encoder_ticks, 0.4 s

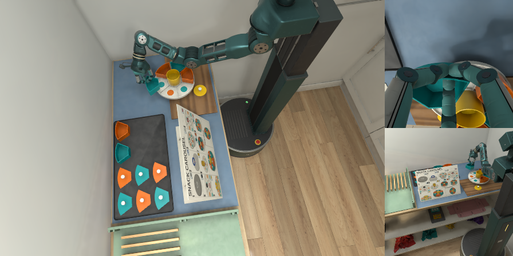R joints 14 60 66 42 -102 131, 658 -52 135, 3 8 -100, -58 -81 -8, 0, tips 0 -8 150, 6 4 151, -8 5 152. Torso joints 602. Base. Camera 434 668 1117, 1 -37 -93, -99 14 -6
2202,2729,2796,2531,883,3534,0,0,-8,150,6,4,151,-8,5,152,602,0,0,2048

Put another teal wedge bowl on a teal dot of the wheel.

2271,2705,2764,2580,845,3482,1,-1,1,145,-11,-2,140,14,-7,136,602,0,0,2048
